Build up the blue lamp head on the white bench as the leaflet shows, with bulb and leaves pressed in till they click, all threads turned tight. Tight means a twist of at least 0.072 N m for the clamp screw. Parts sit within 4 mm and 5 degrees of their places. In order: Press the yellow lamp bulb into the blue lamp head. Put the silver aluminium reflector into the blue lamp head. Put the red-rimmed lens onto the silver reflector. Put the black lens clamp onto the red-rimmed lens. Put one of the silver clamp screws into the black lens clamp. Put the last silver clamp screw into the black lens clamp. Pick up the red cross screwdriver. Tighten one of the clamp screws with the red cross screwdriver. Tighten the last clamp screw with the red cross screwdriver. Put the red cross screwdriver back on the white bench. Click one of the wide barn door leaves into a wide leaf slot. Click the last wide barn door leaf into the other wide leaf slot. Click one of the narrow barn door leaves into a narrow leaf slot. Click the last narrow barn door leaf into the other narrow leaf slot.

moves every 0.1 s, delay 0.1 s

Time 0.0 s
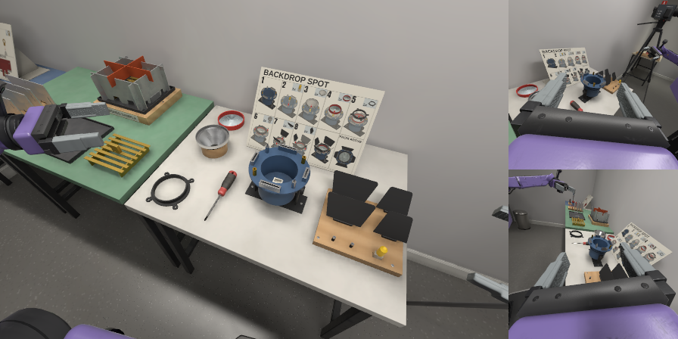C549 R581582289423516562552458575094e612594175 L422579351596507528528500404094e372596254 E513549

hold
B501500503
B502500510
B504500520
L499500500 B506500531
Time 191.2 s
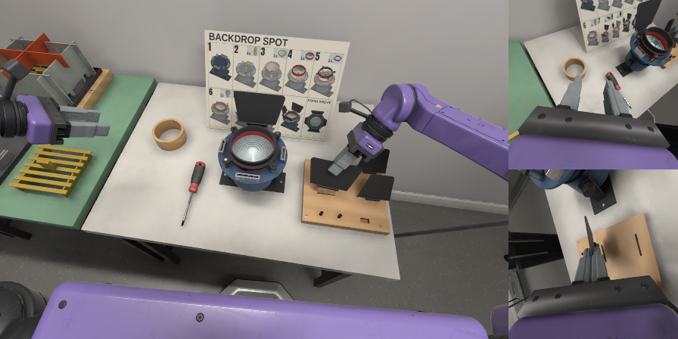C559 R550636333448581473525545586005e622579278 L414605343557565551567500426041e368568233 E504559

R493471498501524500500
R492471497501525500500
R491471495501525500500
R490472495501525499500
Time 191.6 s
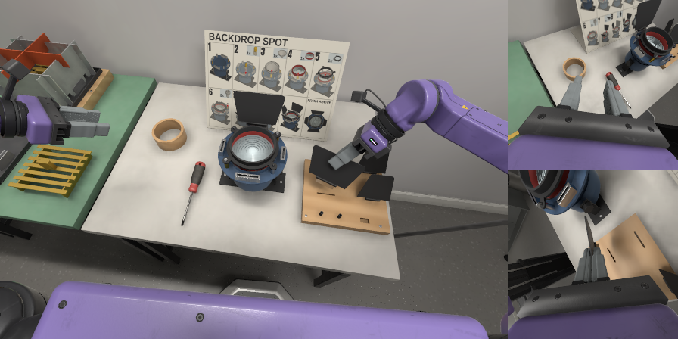C559 R548627332443582489548544576005e627577270 L414605343557565551567500426041e368568233 E504559

R490472494501524499500
R489472494501524499500
R489473493500524500500
R488473493500524500500
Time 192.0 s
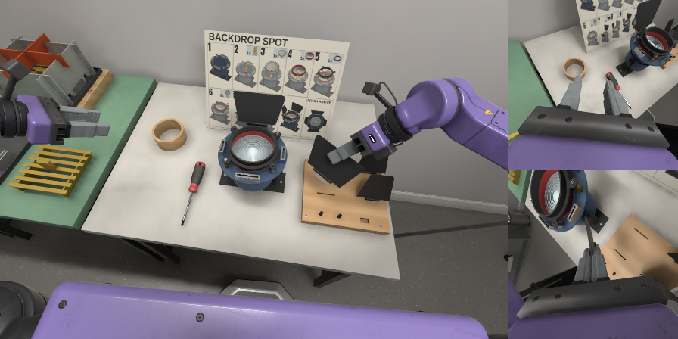C559 R545618330444582507568542560005e630574263 L414605343557565551567500426041e368568233 E504559

R488475493500524499500
R488475493501525499500
R487475493501525499500
R487475492501525499500
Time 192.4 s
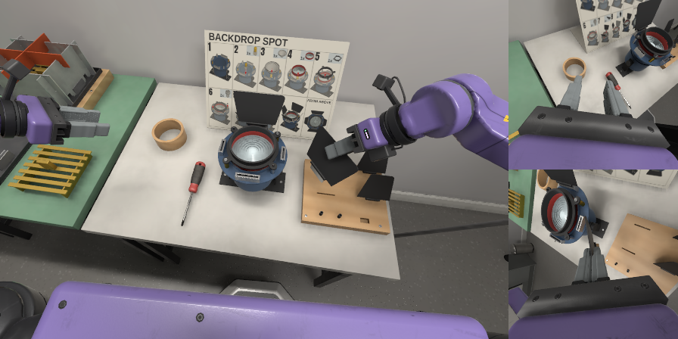C559 R541609328449583522583541539005e631572260 L414605343557565551567500426041e368568233 E504559

R486476492500524499500
R486477491500524499500
R485477492500525499500e491489519
R484478491500525499500e489488523
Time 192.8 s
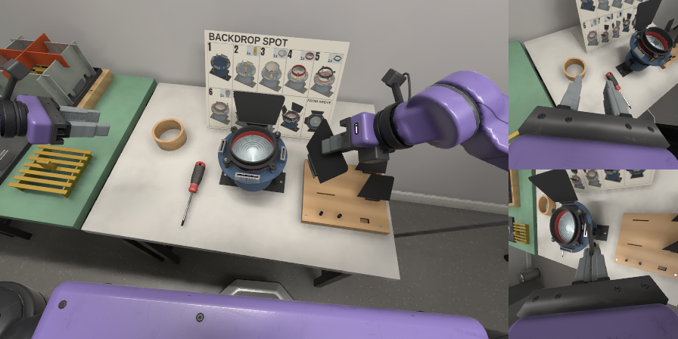C559 R536601325458583536591540515005e630568261 L414605343557565551567500426041e368568233 E504559

R483478491500525499500
R483479491500525499500
R482480492500525498500
R482481492499525498500
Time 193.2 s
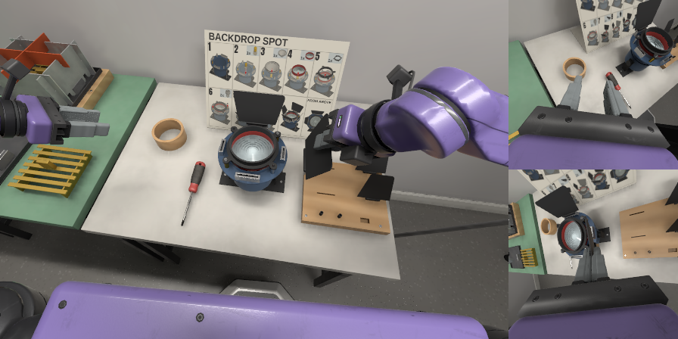C559 R531594322471584546592538488005e626564269 L414604343557565551567500426041e368568233 E504559

R481482492499524498500
R480483492499524499500
R478484492500524499500
R477486493500525499500
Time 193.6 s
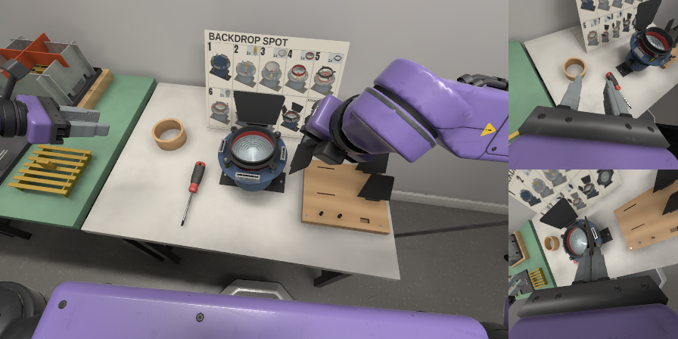C559 R525588320486585551586536463005e617554280 L414604343557565551567500426041e368568233 E504559

R476488493500525499500
R476490495499525499500
R475493495499524499500
R474496497499524499500
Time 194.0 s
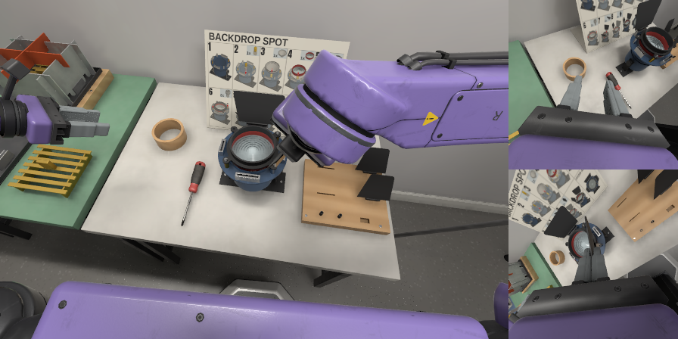C559 R517584318502585553572535440005e602543289 L414604343557565551567500426041e368568233 E504559

R474500498499524499500
R475504500499524499500
R475508501499524499500
R477511502499524500500
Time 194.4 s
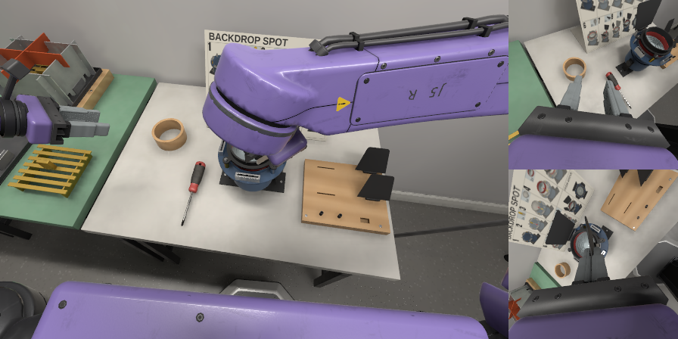C559 R509584317518586548553533422005e585536294 L414604343557565551567500426041e368568233 E504559

R479515503499524500500
R481518504499524500500
R483521505499525500500
R486523505499525500500
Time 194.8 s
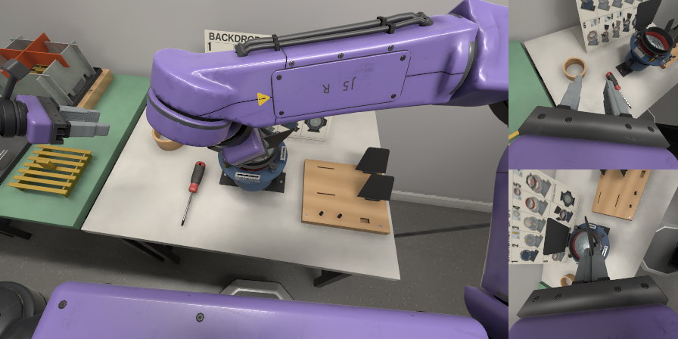C559 R502589318531586540530532410005e570536298 L414604343557565551567500426041e368568233 E504559

R488525504499524500500
R492527503499524500500
R494528502499523500500
R496528501499519500500
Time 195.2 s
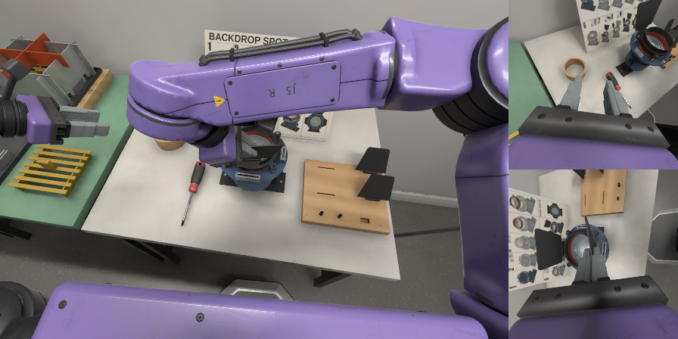C559 R498598319541586529503530405005e559540300 L414604343557565551567500426041e368568233 E504559

R497526501499514500500
R498519500499508500500
hold
hold
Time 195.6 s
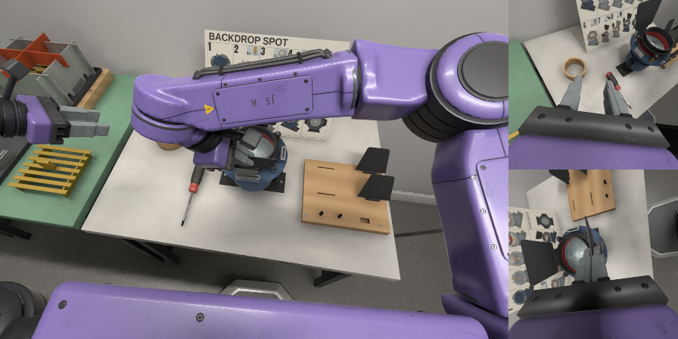C559 R497606320545587521488529405005e555546303 L414604343557565551567500426041e368568232 E504559

hold
hold
R501502499500501500500
R501504499
R501505499
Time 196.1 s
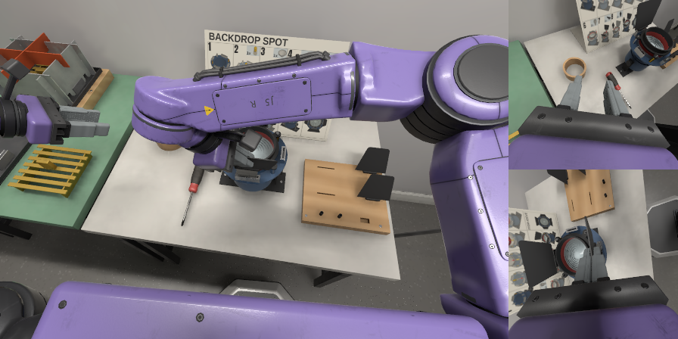C559 R497606319545587521487529405005e555547303 L414604343557565551567500426041e368568233 E504559

R501504499
R500503500
R500502501
R501502502
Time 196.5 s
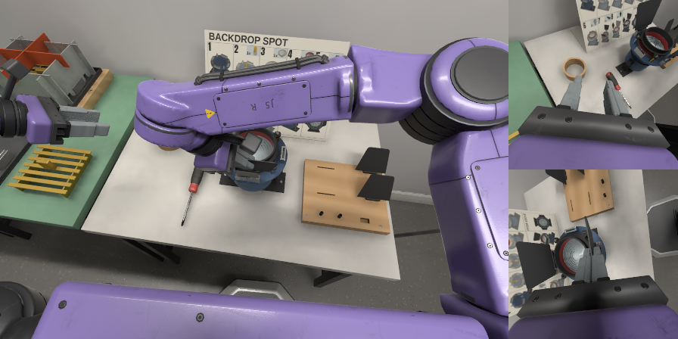C559 R497608319546587520487529405005e555548304 L414604343557565551567500426041e368568233 E504559

R501501502501500500500
R500501499503500499500
R500501496507500499500
R499503493510500498500
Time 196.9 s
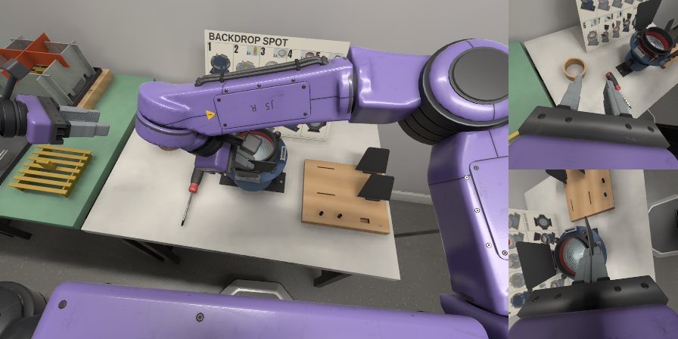C559 R497608319546586522487531406005e555548304 L414604343557565551567500426041e368568233 E504559

R499504492512500498500
R499503494509500499500
hold
R500500499502500500500
